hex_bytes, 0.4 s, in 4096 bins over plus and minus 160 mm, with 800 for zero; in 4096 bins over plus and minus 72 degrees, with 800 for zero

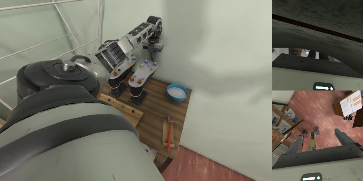R 431 263 -130, 0 100 0, 53 0 -85, 110. L 106 348 659, 9 98 19, 90 0 -44, 12. Base. Head 58 44. Camera 526, 0 70 72, 100 0 0

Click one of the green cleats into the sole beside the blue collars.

8008008008008008000007F1801846800800800FFF800800800800800
